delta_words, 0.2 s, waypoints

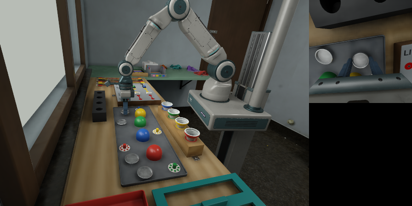R -125 382 787, 1 100 1, -20 0 98, 47. Camera 408, 3 39 92, 100 -8 0

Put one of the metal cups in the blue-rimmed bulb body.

R right 88 up 73 tipaway 0 close 5
